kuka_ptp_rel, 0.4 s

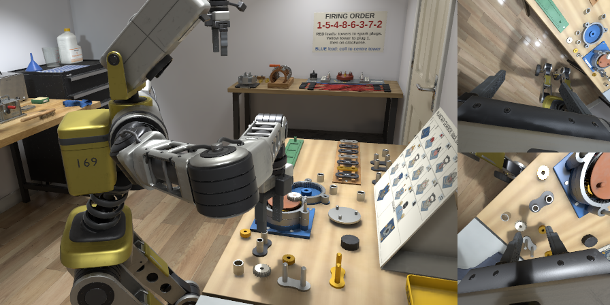R joints 119 70 -113 135 -80 87 -63, 308 -252 924, 0 0 -100, 81 58 0, 48. L joints -10 133 42 84 134 -115 24, 338 340 1229, 0 0 -100, 0 -100 0, 110. Torso joints 343. Base. Camera 54 -972 1366, 21 91 -35, 97 -24 -3

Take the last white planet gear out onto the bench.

R: PTP_REL {A1 -1.85, A2 -20.24, A3 3.77, A4 -13.93, A5 5.76, A6 -3.18, A7 21.21}
